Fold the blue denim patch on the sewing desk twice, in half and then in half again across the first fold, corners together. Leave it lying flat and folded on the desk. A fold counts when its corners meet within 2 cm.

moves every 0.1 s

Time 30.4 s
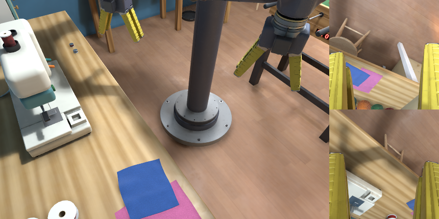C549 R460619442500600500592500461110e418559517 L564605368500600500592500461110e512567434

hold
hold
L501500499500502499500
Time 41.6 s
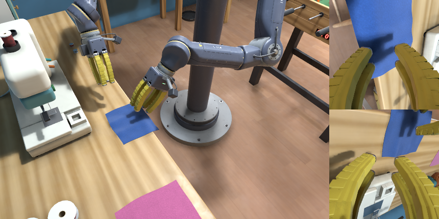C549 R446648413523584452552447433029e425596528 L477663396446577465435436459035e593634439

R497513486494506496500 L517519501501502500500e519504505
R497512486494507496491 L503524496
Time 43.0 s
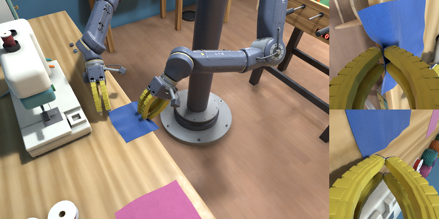C549 R445663392520563425516422439000e443610521 L479672394445577467434436461001e594634440

R499501500
L497502498
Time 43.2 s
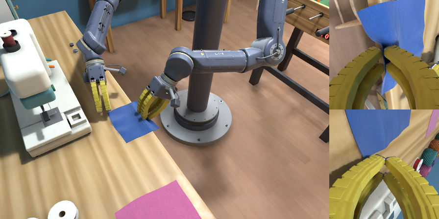C549 R445664392520563425516422439000e443611521 L479672394445577467434436461001e594634440

hold
R500501500
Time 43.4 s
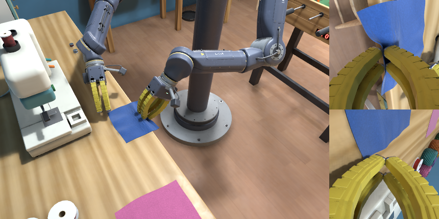C549 R445664392520563425516422439000e443611521 L479672394445577467434436461001e593634440

R503507499500499500500 L497500498502500498500
R506512498500498500500 L497498498503500495500
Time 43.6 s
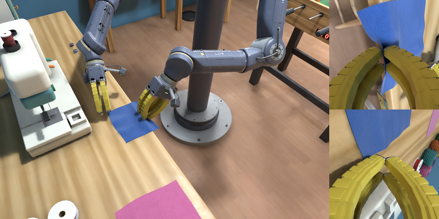C549 R445665392521563425517422439000e444611520 L479672394446578468433437460001e593634439

R505513499 L497495498505500491500
R502510500 L497492498507500489500
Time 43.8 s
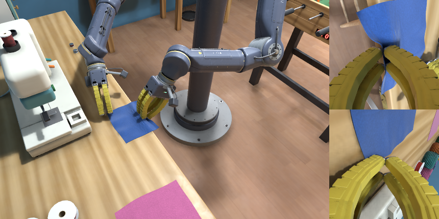C549 R447667392522563425517422440000e446612519 L479671394451582470430442458001e590632437

L494487497509499486500
L492483495510499484500
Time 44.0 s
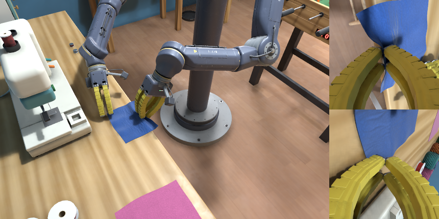C549 R447668392522563425517422440000e446612519 L478669393456586474426449456001e583629434

L488481492510499484500
R500502500 L484483490510499484500
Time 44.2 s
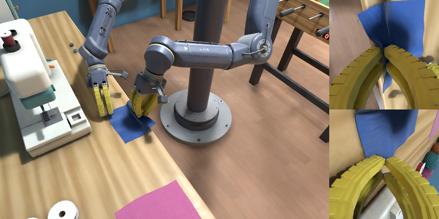C549 R447668392522563425517422440000e446612519 L475664391470594482420465451001e574624430

L481489488509499484500
L479494487509499484500
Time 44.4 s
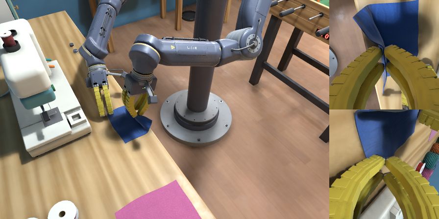C549 R447668392522563425517422440000e446612519 L472662390478597487418474449001e562617427

L481497488508498486500
L484497490506498489500
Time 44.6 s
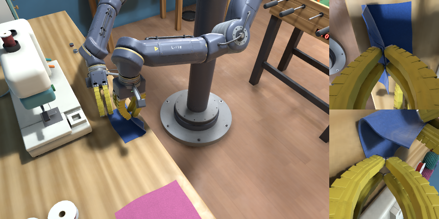C549 R447668392522563425517422440000e446612519 L467661386492600495416490446001e549609426

L488500492504499494500
L489504493
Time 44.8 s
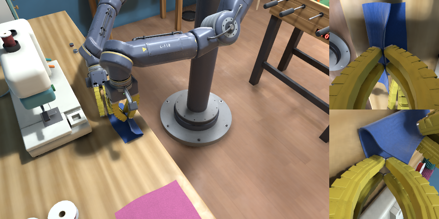C549 R447668392522563425517422440000e446612519 L464661384497600499416497445001e542603426

R499498503 L492506494
R497493509 L493506495
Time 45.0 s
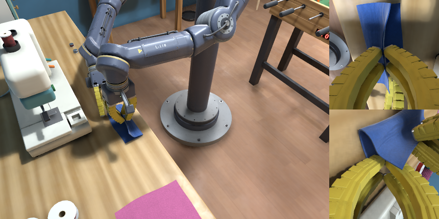C549 R447668392522563425517422440000e446612520 L463662383497600499416497445001e538601427

R493488522 L495506497
R491488531 L496506498
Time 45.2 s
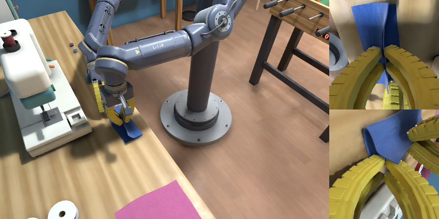C549 R445665396521563425517422440000e442613525 L461663382497600499416497445001e537599427

R493493524
hold
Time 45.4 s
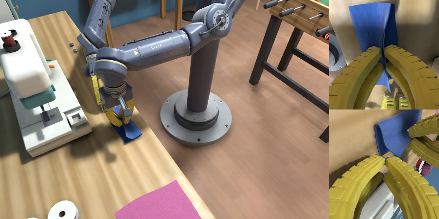C549 R443664402521563425517422440000e437614531 L460664382497600499416497445001e536599428

R501499500
hold
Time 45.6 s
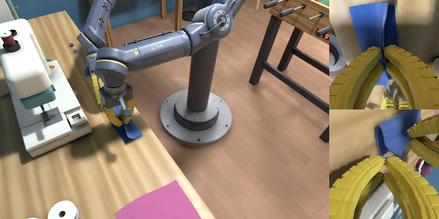C549 R444664402521563425517422440000e437614532 L461664382497600498416497445001e536599428

R499499502 L500500500500499500517
R496496513 L499500499
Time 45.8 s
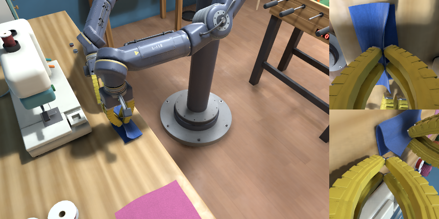C549 R444664402521563425517422440000e437614532 L461664382497600498417497445001e536599428

R493493523 L497499498500500500527
R494495518 L495497498
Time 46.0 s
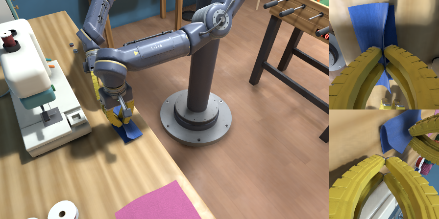C549 R442662407521563425517422440000e434615537 L460664382497600498417497445003e535598428

R499499506 L495496497
R501500500 L496495498
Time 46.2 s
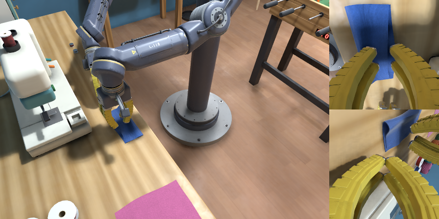C549 R442662409521563425517422440000e433615539 L459663381497600498417497445027e533596428

L499493503
L504493517500501500500
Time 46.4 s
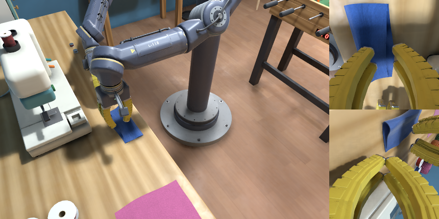C549 R442662409521563425517422440000e433615539 L459662381497600498417497445028e533596428

L509495532500502500500
L508497530500502500500
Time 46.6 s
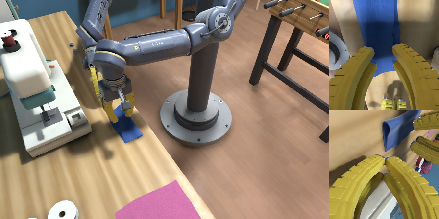C549 R442662409522563425517422440000e433615539 L460661388497600498416496446029e539603428

L504499514
hold
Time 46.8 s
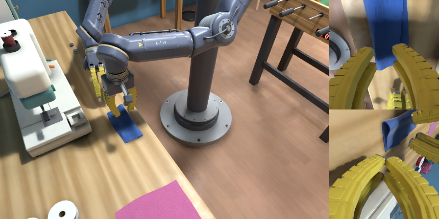C549 R442662409522563425517422440000e433615539 L461660391497600498415496447029e541606429

hold
R500499502 L499501500500500500500
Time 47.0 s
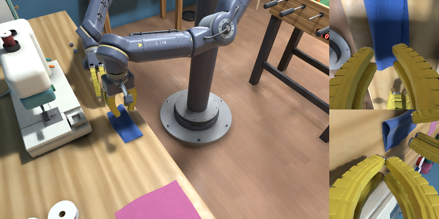C549 R442662409521563425517422440000e433615539 L461660391497600498415496447029e541606429

R497496511 L497507499499499501500
R494493521 L495514499498497503500
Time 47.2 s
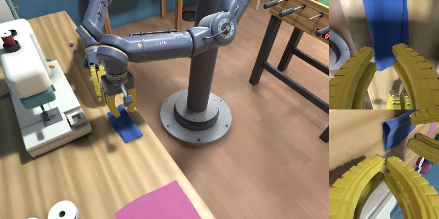C549 R441661411521563425517422440000e432615541 L461661391496600497416496446029e541606429

R491491526 L496516500
R493491525 L498514499
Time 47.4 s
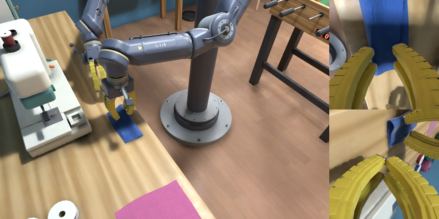C549 R440659415521563425517422440000e429615547 L460664391495600496417494445029e541607430

R496494515 L498509498
R499498505 L497504498
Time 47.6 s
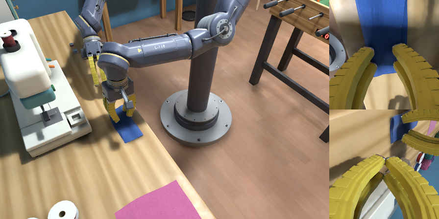C549 R438657420521563425517422440000e427615551 L459667391495600496417493445028e540607431

L497502498500500500500
L498503498501500498500
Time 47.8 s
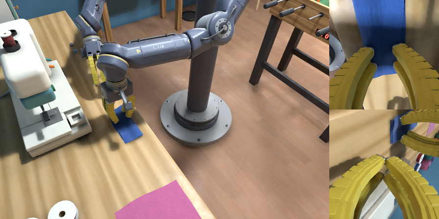C549 R438657420521563425517422440000e427615551 L459668390494600496417493445029e539606431

L498506499502500496500
L499507500503500496500
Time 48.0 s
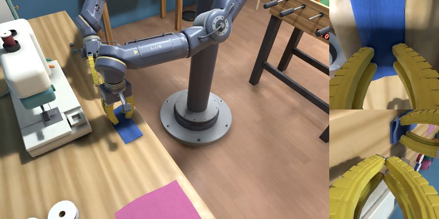C549 R438657420521563425517422440000e427615551 L458668390496600498417496444029e536604431

L499505500502500497500
hold
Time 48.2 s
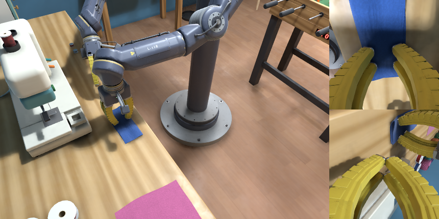C549 R438657420521563425517422440000e427615551 L458670390499600500417499444028e533602432

L501502500
hold
